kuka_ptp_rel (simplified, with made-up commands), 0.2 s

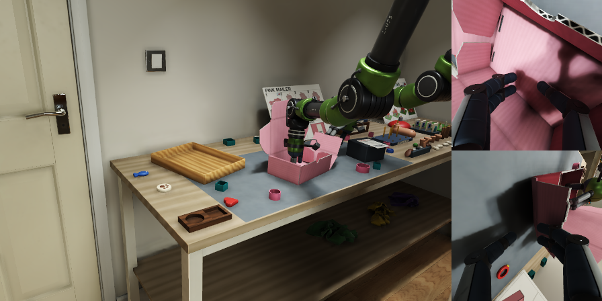R joints 15 18 64 11 -77 -107, 578 -222 877, 9 76 -65, -11 65 75, 33, tips 0 -25 146, 12 25 147, -12 24 147. L joints -20 15 66 -5 -88 -35, 547 17 832, 29 -42 -86, -48 71 -51, 33, tips 0 26 146, 12 -24 147, -12 -24 147. Torso joints 764. Base. Camera -257 910 1277, 78 -54 -32, -56 -83 3

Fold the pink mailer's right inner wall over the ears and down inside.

R: PTP_REL {A1 -3.13, A2 -3.61, A3 4.87, A4 1.19, A5 0.80, A6 5.03}
R: GRIP(32.7)
L: PTP_REL {A1 -0.03, A2 0.05, A3 -0.08, A4 -0.01, A5 0.01, A6 0.03}
L: GRIP(54.3)
L: SET_thumb({thumb_x 0.0, thumb_y 0.9, thumb_z -1.1})
